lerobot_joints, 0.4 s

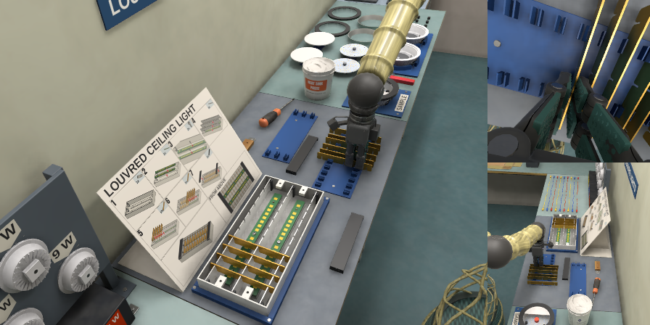R joints 104 47 56 126 84 66 -96, 572 -162 31, 0 0 -100, -11 -99 0, 8. Torso joints 606. Camera 515 742 812, 31 -69 -66, -94 -34 -8
{"j1.pos": 103.9, "j2.pos": 46.7, "j3.pos": 56.4, "j4.pos": 125.9, "j5.pos": 83.7, "j6.pos": 65.5, "j7.pos": -95.6, "grip.pos": 7, "t1.pos": 606.1}

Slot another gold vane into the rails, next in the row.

{"j1.pos": 103.9, "j2.pos": 46.7, "j3.pos": 56.3, "j4.pos": 126.0, "j5.pos": 83.6, "j6.pos": 65.4, "j7.pos": -95.6, "grip.pos": 0, "t1.pos": 606.0}
